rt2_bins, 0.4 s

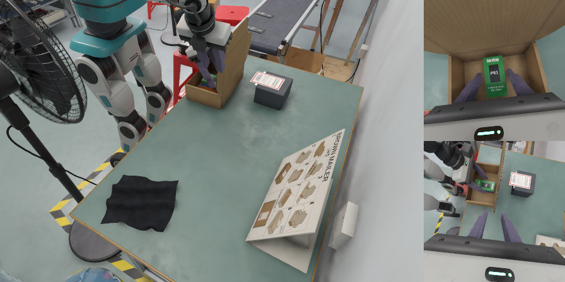R 549 -204 957, 1 43 -90, 100 -4 -1, 40. L 483 -17 765, 50 -2 -87, -4 -100 0, 76. Base. Camera 813 -830 1390, -26 60 -75, 92 40 0

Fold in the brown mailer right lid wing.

0 128 128 128 128 128 128 175 128 128 156 128 128 128 104 128 128 128
